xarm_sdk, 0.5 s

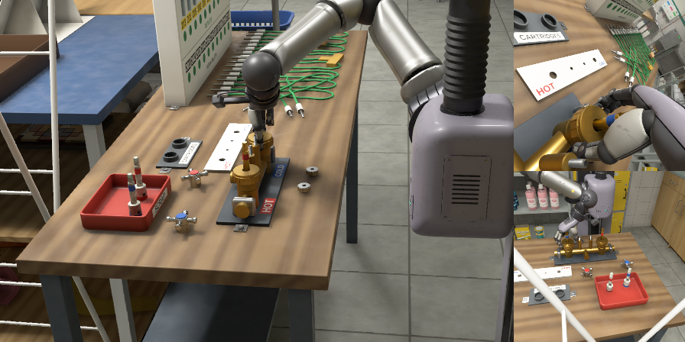R 423 -222 880, -1 0 -100, 17 -99 0, 47, tips 13 9 105, 20 68 105, 6 69 105, -9 36 47. Base. Camera 168 1147 1495, 17 -88 -44, -99 -16 -6
arm.set_servo_cartesian([423.4, -221.6, 879.6, -179.8, 0.6, 9.8])
arm.set_gripper_position(491)
arm.move_thumb(13.0, 9.4, 104.6)
arm.move_index(20.1, 68.3, 105.1)
arm.move_middle(5.6, 68.8, 104.8)
arm.move_ring(-8.7, 35.9, 46.8)
base.move(0.0, 0.0, 0.0)

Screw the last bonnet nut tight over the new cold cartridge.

arm.set_servo_cartesian([422.5, -222.1, 879.1, -180.5, 0.3, -66.8])
arm.set_gripper_position(335)
arm.move_thumb(13.9, 27.3, 102.0)
arm.move_index(18.9, 59.8, 104.3)
arm.move_middle(5.4, 59.9, 103.1)
arm.move_ring(-8.7, 35.5, 47.5)
base.move(-0.1, -0.1, 0.0)
